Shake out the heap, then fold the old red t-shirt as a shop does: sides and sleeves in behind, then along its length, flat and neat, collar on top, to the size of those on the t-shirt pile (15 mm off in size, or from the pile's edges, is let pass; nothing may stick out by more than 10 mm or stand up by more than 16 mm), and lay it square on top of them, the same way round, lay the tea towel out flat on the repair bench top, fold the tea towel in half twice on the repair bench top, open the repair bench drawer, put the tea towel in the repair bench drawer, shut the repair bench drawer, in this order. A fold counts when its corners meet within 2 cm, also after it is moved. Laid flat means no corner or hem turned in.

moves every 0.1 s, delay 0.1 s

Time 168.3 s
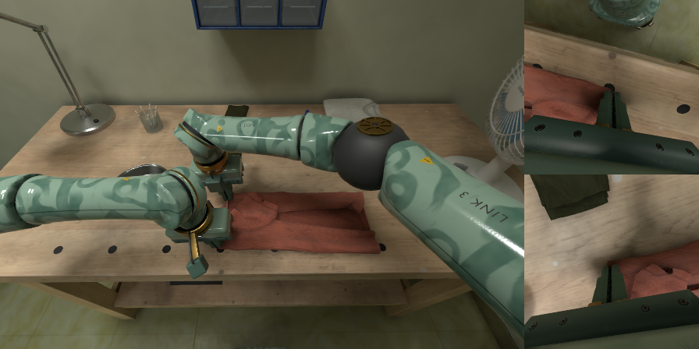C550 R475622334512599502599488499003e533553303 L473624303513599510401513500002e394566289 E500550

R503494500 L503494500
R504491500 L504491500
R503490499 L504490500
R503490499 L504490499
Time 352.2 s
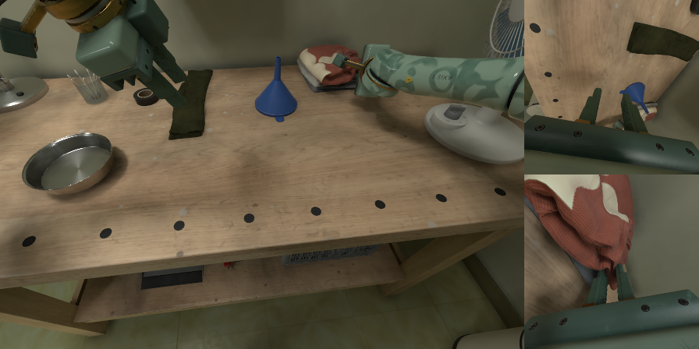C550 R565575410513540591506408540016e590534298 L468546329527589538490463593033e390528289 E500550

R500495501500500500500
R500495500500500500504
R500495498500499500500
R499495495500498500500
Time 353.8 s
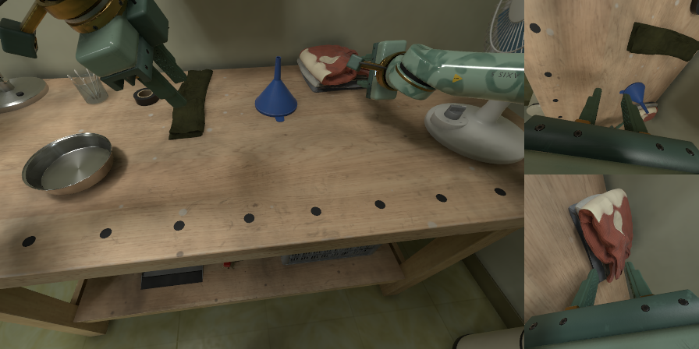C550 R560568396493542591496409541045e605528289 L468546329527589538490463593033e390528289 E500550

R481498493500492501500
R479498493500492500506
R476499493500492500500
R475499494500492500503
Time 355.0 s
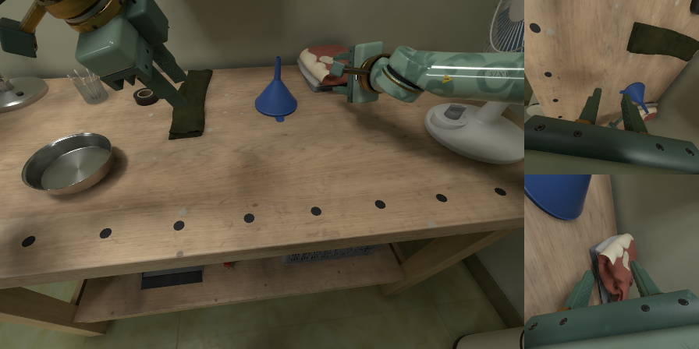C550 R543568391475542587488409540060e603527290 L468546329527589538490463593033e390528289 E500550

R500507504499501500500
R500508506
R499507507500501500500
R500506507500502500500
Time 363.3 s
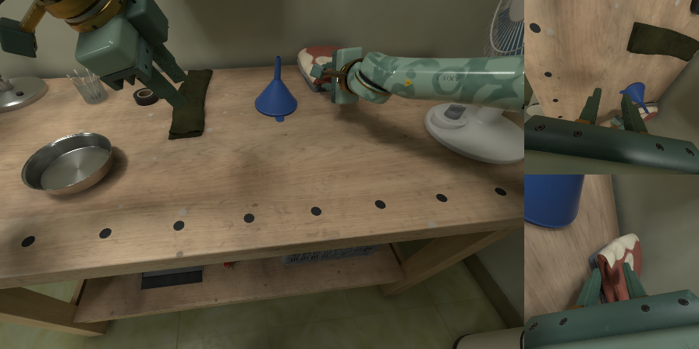C550 R538573398481542588491409541042e594531296 L468546328527589538490463593033e390528289 E500550

R509492487499498500505e513489491
R511490489498498500500e514490490
R512487490498499500503e513487489
R510488491499499500500e510488491
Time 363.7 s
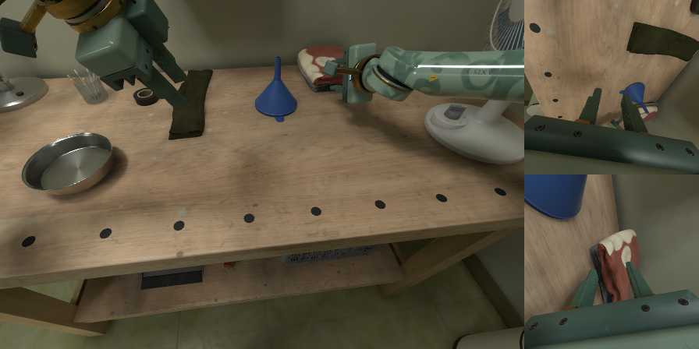C550 R543569393479544587490410543050e599526292 L468546328527589538490463593033e390528289 E500550

R508491494499499500500e508493493
R505496497e504498497
hold
hold
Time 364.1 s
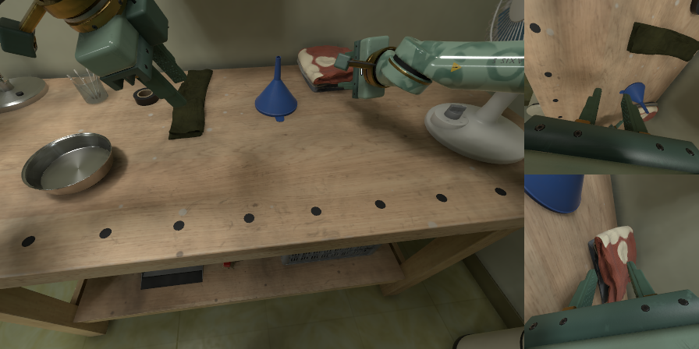C550 R546566391478545586489411544050e603523289 L468546328527589538490463593033e390528289 E500550

R499499499
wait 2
R501496500499502502497
R502494500497506504494
R503491499495509507500
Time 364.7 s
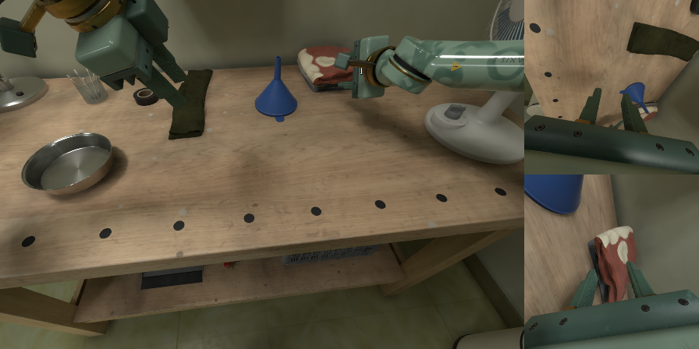C550 R546566391479546586491411545047e603523289 L468546328527589538490463593033e390528289 E500550

R503488499494511510496
R504487500493513510500
R504488500493513510495
R503489499493513510500
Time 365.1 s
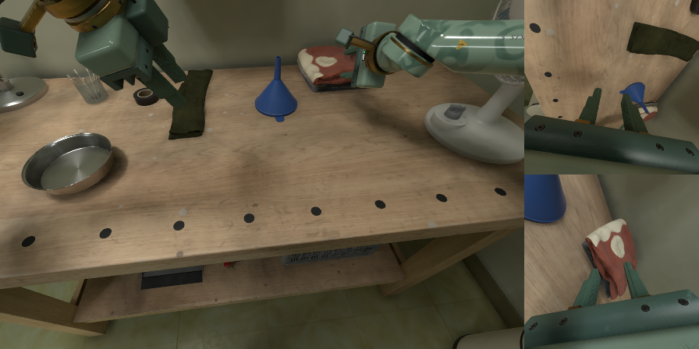C550 R547562391486551585510415553040e601519290 L468546328527589538490463593033e390528289 E500550

R503490499493513510496
R504492499493513510500
R503493499494513511496
R503494500494512511500
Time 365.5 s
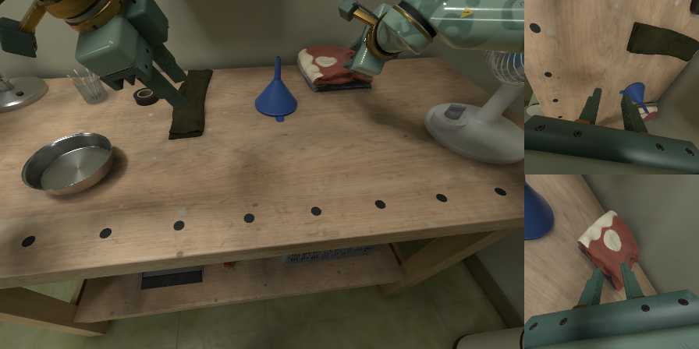C550 R549558391494559581533425557031e598517291 L468546328527589538490463593033e390528289 E500550

R504496499493512510496
R503498499493513510500
R502499500493513510496
R503500500493513510500
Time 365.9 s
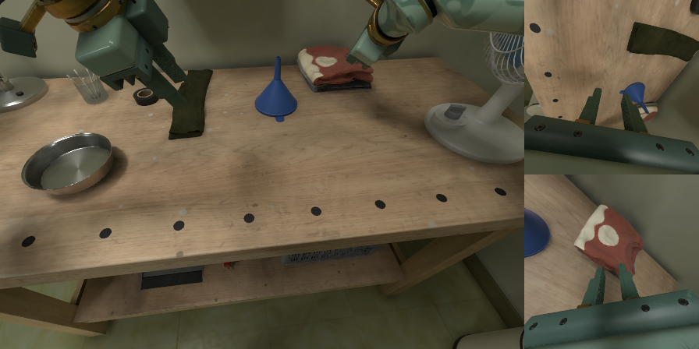C550 R550556391498566575556438556023e595516292 L468546328527589538490463593033e390528289 E500550

R503500500493513510497
R502500501494512510500
R502501502494512510496
R502501503493513510500
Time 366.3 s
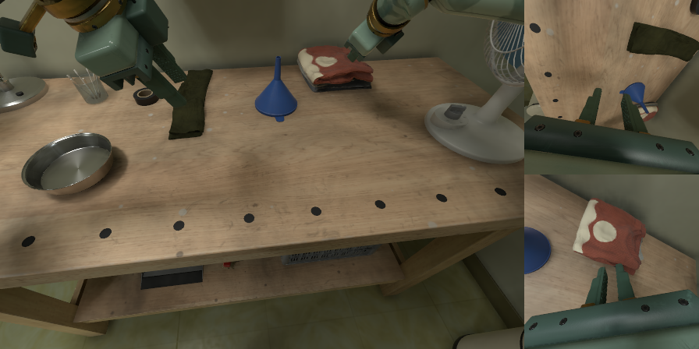C550 R551557391501574568574454549016e592516294 L468546328527589538490463593033e390528289 E500550

R502500504493513510500
R502500504493512510500
R502500505494513510496
R502500506494513510500
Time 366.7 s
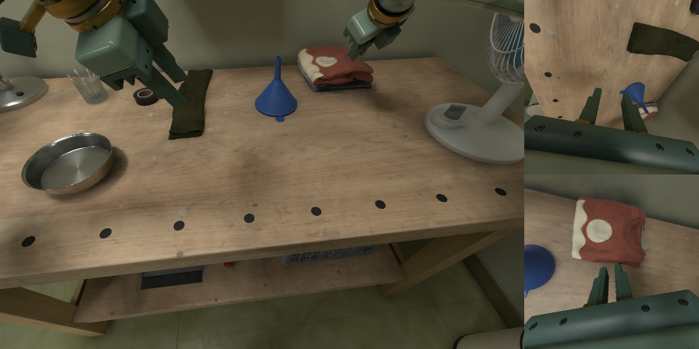C550 R552557393501581559588472538012e586517297 L468546328527589538490463593033e391528289 E500550

R501500506493513510494
R501499506493513510500
R501499505494512510500
R501500504495510508500
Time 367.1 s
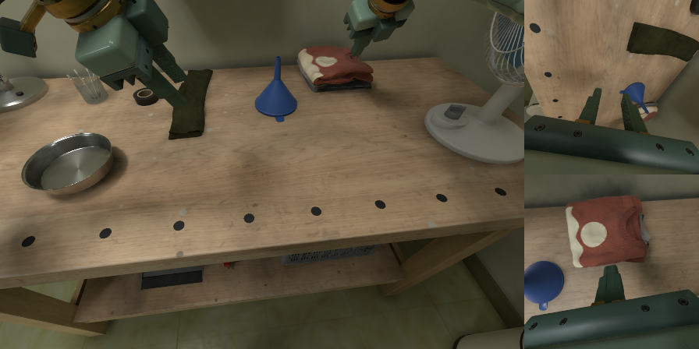C550 R552558396498587550597490521000e577519300 L468546328526589538490463593033e390528289 E500550

R500499503497507505500
R500499502499503503500
R500499500500501501500
hold
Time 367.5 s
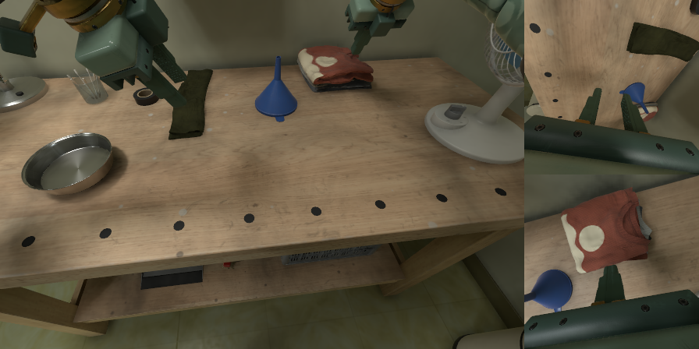C550 R552558397495589545599500511000e570520302 L468546328527589538490463593033e391528289 E500550

hold
hold
hold
B502500500
B504500500
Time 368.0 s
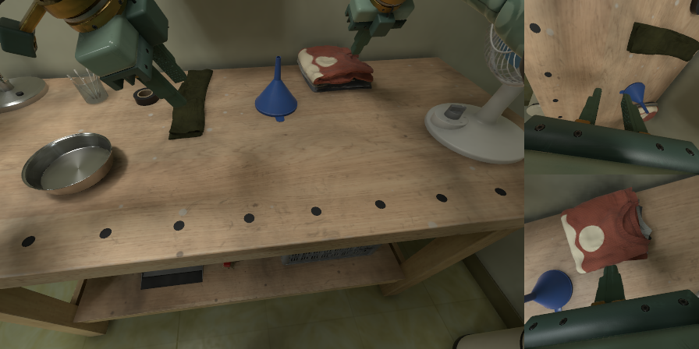C550 R552558397495589545599500511000e570520302 L468546328527589538490463593033e390528289 E500550

B507500500
R500500500 B510500500
B512500500
B514500500
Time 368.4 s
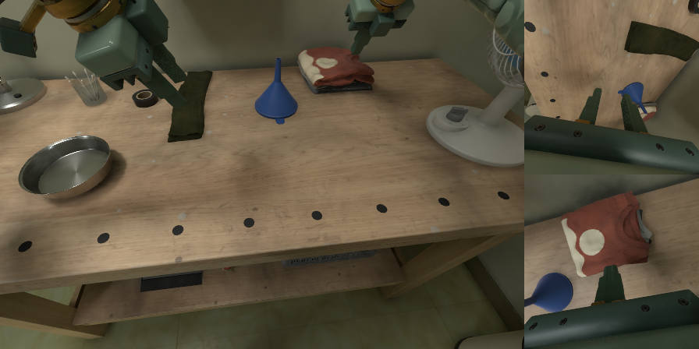C550 R552558397495589546599500511000e570520302 L468546328527589538490463592033e390528289 E500550

B516500500
B518500500
B519500500
B519500500
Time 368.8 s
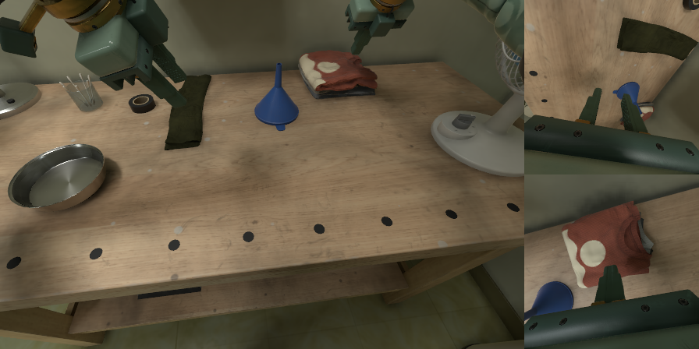C550 R552558397495589546599500511000e570520303 L468546328527589538490463593033e390528290 E500550

B518500500
B517500500
B516500500
B515500500
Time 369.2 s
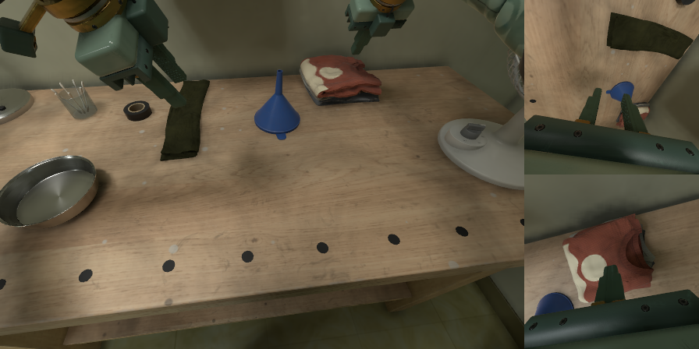C550 R552558397495589546599500511000e570520302 L468546328527589538490463593033e390528289 E500550

B514500500
B511500500
B508500500
B505500500
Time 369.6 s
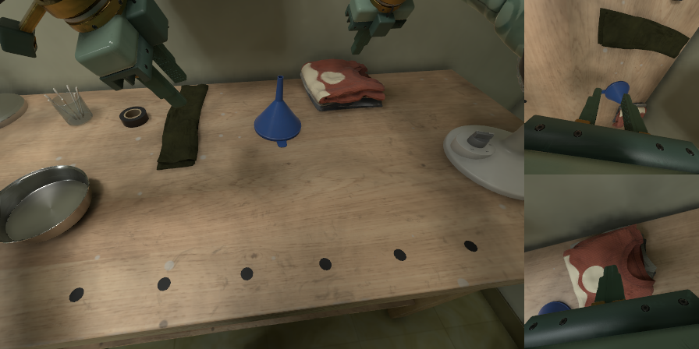C550 R552558397495589545599500511000e570520302 L468546328527589538490463593033e390528288 E500550

hold
hold
hold
R495500502503499500511
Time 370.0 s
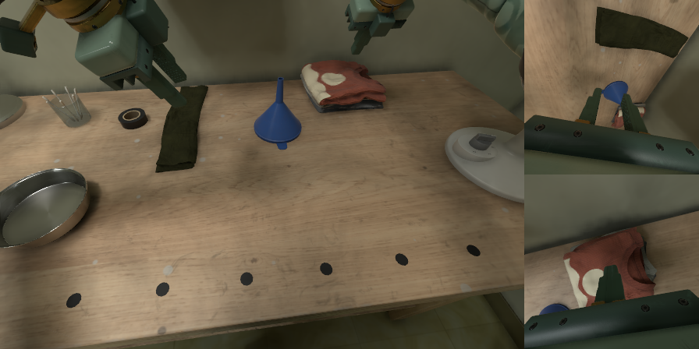C550 R552558397495589545599500511000e570520302 L468546328527589538490463593033e391528289 E500550

R490502505505498501533
R485504508508496502500
R482505511511495502522
R482507512512495502500
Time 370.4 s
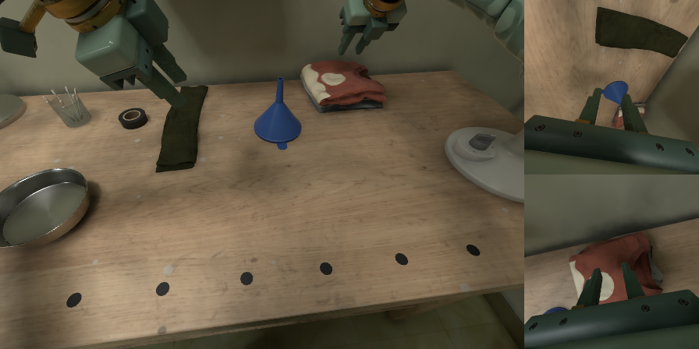C550 R548559400492585552599500514033e572521302 L468546328527589538490463593033e391528289 E500550

R483509512512495502508
R485511511510496502500
R487512510507497502503
R491511508505498501500
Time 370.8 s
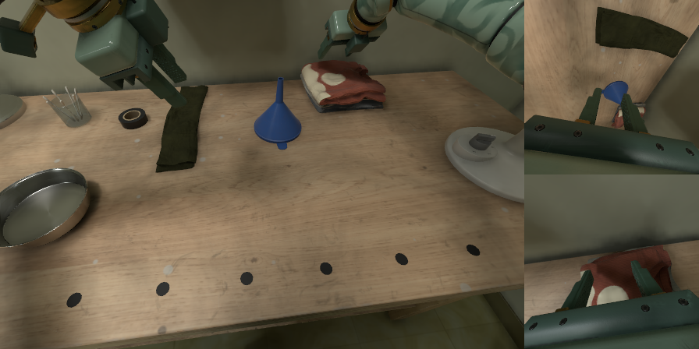C550 R541563405486575564598500521063e575526302 L468546328527589538490463593033e390528289 E500550

R495509506503499500500
R498505503
hold
hold
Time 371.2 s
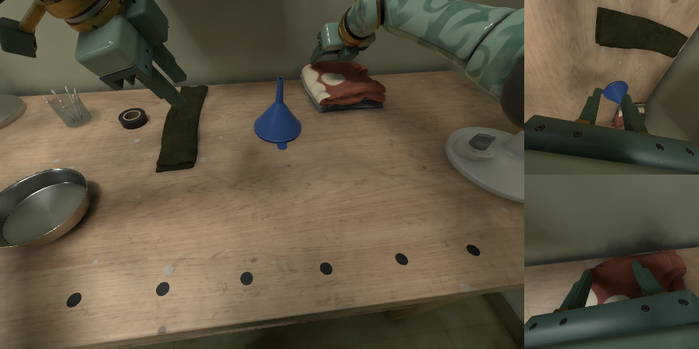C550 R538567408485572567597500522066e573530303 L468546328527589538490463593033e390528289 E500550

hold
hold
R500501500
R500503500501500500500
R500504499
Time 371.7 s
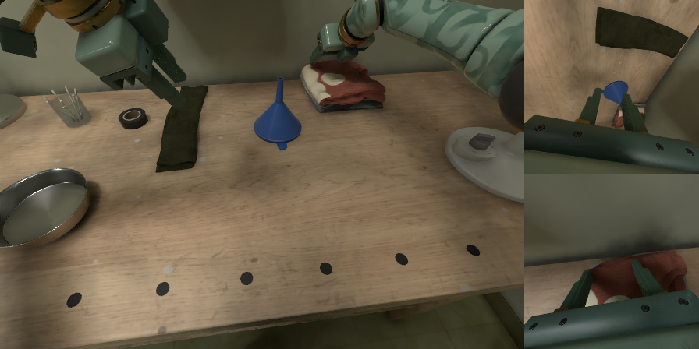C550 R538568408485572567597500522066e573530303 L468546328527589538490463593033e390528289 E500550

R500505499
R500505499
R500505499
R500505500500499501500
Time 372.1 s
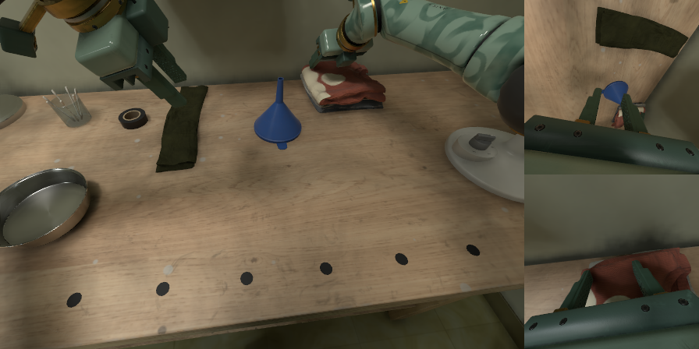C550 R538570408485572568597500522066e574531303 L468546328527589538490463593033e391528289 E500550

R501505500
R500504499
R500503499
R500502500
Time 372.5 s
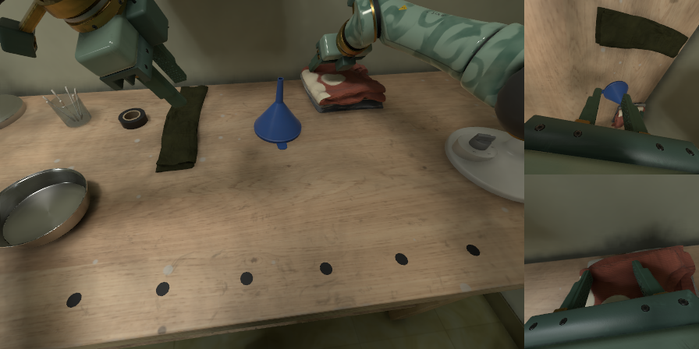C550 R538572408483572568597500523066e574533303 L468546328527589538490463593033e390528289 E500550

R500501500
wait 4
R500500499
R500501499
R500502500500501499500
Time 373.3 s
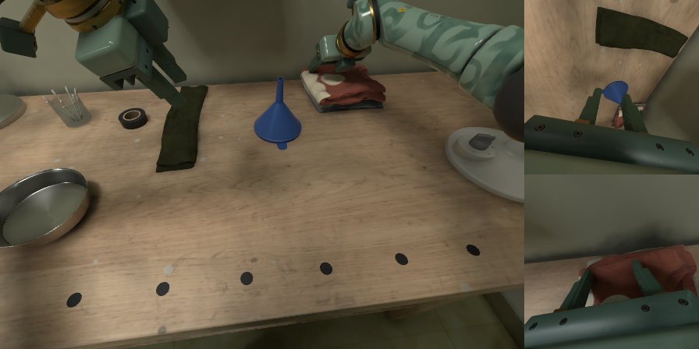C550 R538573408483572568597500523066e574533303 L468546328527589538490463593033e390528289 E500550

R500502501
R500501502501501500500
R500500503501501500500
R500500504501502500500
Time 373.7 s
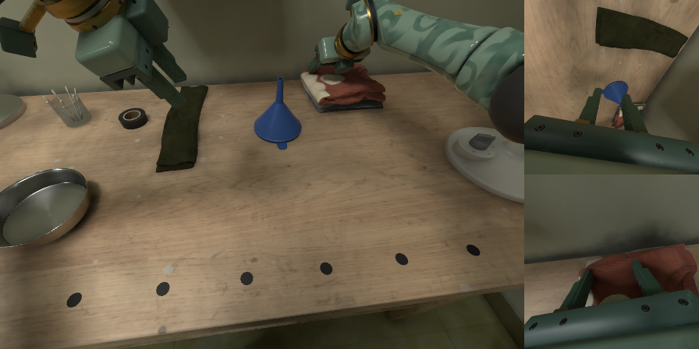C550 R538574409485571568598500522066e573534304 L468546328527589538490463593033e391528289 E500550

R500499505
R501499505501501500500
R500499504501501500500
R500499504
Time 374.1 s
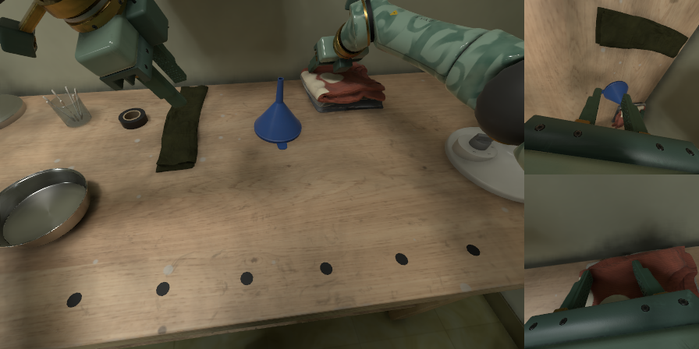C550 R538574411486571569598500520066e570535304 L468546328527589538490463593033e391528289 E500550

R500499502500501500500
hold
hold
hold
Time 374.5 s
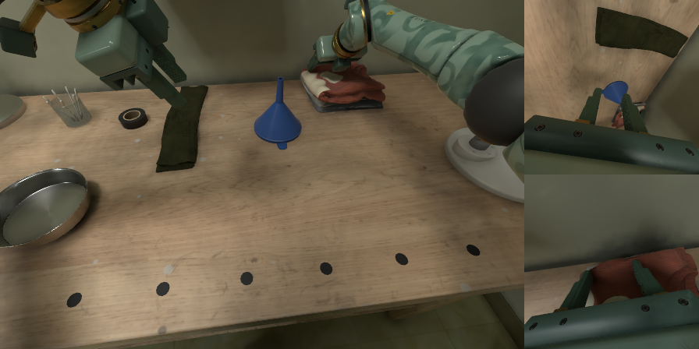C550 R538574412487571570598500519066e567535304 L468546328527589538490463593033e391528289 E500550

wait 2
R501501500
R501503500
R500504500
R500504500
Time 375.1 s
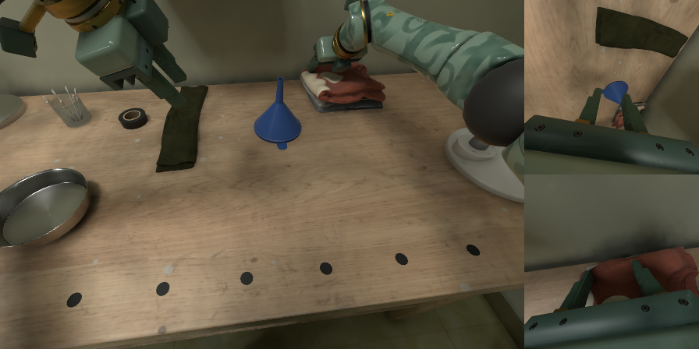C550 R538575412487571570598500519066e567535305 L468546328527589538490463593033e390528289 E500550

R500505499
R500505499
R501504500
R500503500
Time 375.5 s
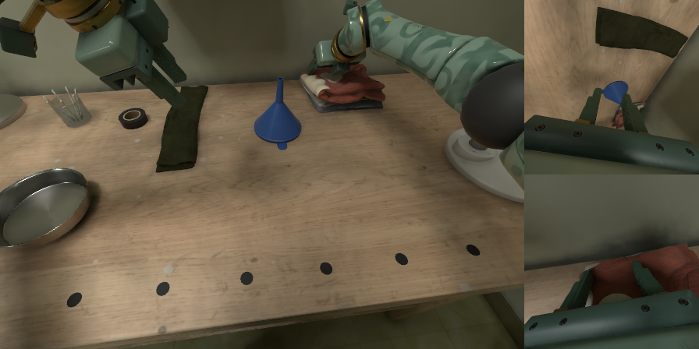C550 R538577412487571570598500519066e567537305 L468546328527589538490463593033e390528289 E500550

R500502500
hold
hold
hold
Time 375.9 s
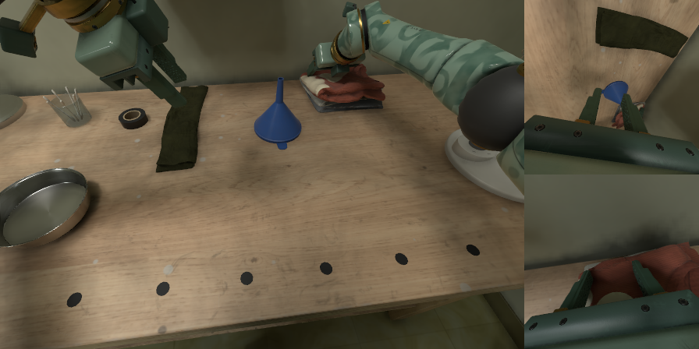C550 R538578413487571570598500519066e567537305 L468546328527589538490463593033e391528289 E500550

R500496500
R500491500
R500485500500499501500
R500482500500499501497
R501482499499500500500
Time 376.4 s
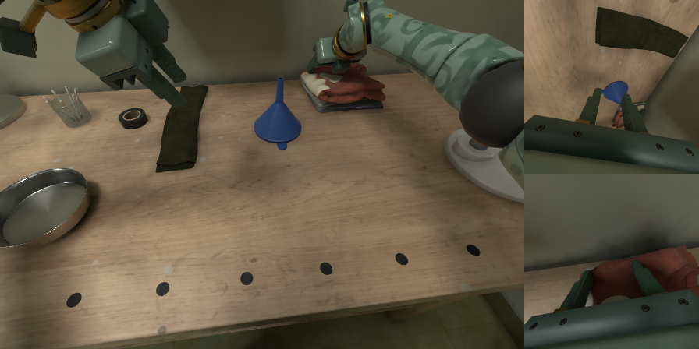C550 R538574413486571570598500520066e567535305 L468546328527589538490463593033e391528289 E500550

R500482499498501500491
R502483496497502500500
R505485493495503499490
R509486489494503499500
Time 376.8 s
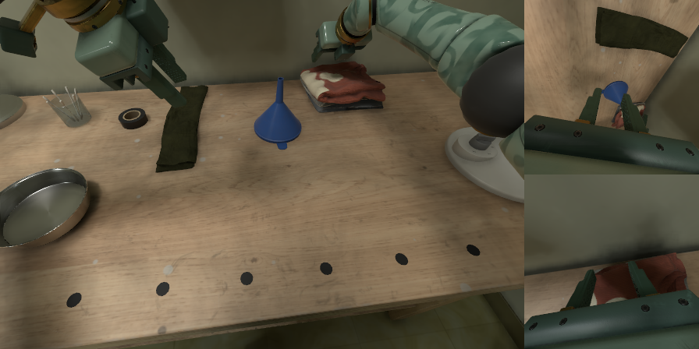C550 R539567412487572568598501518054e565531304 L468546328527589538490463593033e391528289 E500550

R510487487494503499490
R512488486495504499500
R511490485494503499487
R512492485493502499500
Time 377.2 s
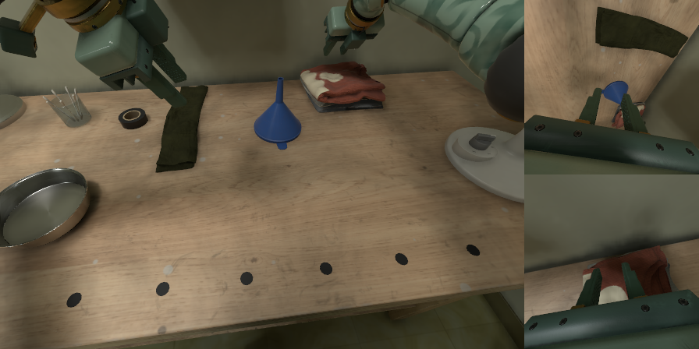C550 R543561407491578562599500513034e568526304 L468546328527589538490463593033e390528289 E500550

R512493486492501499488
R513495486491501499500
R513495486491501499492
R511497488492500499500
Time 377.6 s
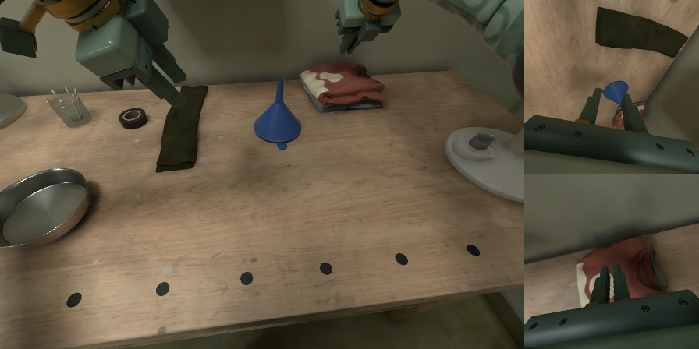C550 R549559401494585553599500511008e570522303 L468546328527589538490463593033e390528289 E500550

R509498491494500500500
R505499495497500500500
hold
hold
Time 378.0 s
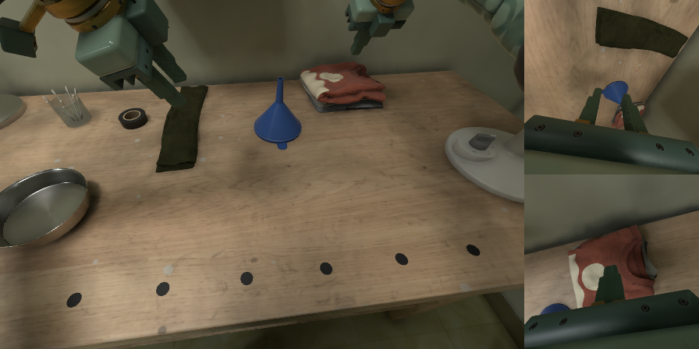C550 R552558398494589545599501511000e569521302 L468546328527589538490463593033e390528289 E500550

hold
R494503499502499500526
R487507498504498500540
R486510498504498500540
R487510498504498501539
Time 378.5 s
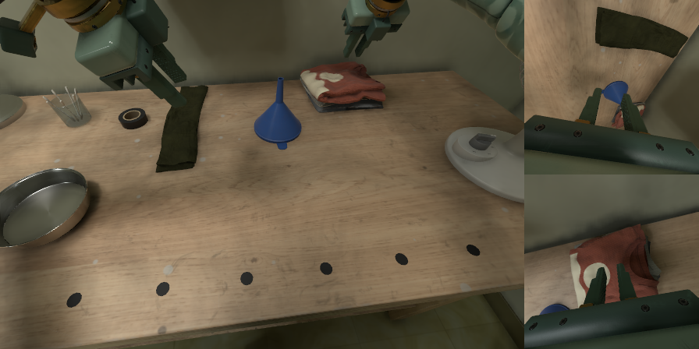C550 R550560397494588547599500512034e573521302 L468546328527589538490463593033e390528289 E500550

R488511498504498501500
R490512498503498500508
R492514499
R493514499
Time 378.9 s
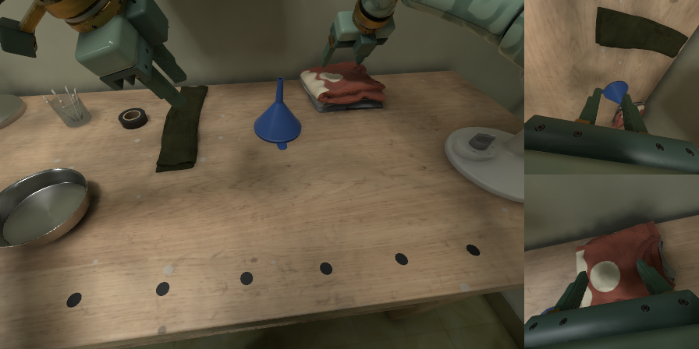C550 R545565397492585552599500515080e577523301 L468546328527589538490463593033e390528289 E500550

R496509499
hold
hold
hold
